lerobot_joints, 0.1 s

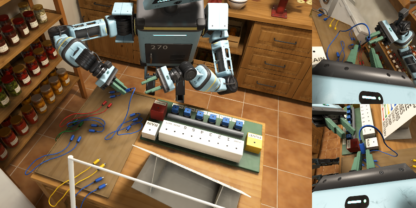R joints 117 69 -82 112 -58 56 -39, 492 -214 230, 22 73 -64, 96 -27 2, 13. L joints 71 14 -48 117 -130 49 38, 474 -117 233, 34 -92 -19, -75 -39 54, 34. Torso joints 419. Base. Camera 1311 -75 1023, -68 0 -73, 0 100 1
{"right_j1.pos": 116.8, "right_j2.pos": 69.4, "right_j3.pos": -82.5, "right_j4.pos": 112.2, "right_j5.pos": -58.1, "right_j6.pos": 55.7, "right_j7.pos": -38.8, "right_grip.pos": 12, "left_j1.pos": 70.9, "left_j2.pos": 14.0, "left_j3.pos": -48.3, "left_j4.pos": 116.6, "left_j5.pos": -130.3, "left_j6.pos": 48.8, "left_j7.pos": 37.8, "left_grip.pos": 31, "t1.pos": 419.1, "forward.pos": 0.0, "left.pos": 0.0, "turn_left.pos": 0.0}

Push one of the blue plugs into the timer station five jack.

{"right_j1.pos": 113.6, "right_j2.pos": 72.1, "right_j3.pos": -81.3, "right_j4.pos": 115.9, "right_j5.pos": -55.9, "right_j6.pos": 47.5, "right_j7.pos": -39.4, "right_grip.pos": 0, "left_j1.pos": 70.8, "left_j2.pos": 14.0, "left_j3.pos": -48.3, "left_j4.pos": 116.6, "left_j5.pos": -130.3, "left_j6.pos": 48.8, "left_j7.pos": 37.8, "left_grip.pos": 31, "t1.pos": 419.1, "forward.pos": 0.1, "left.pos": 0.1, "turn_left.pos": 0.0}
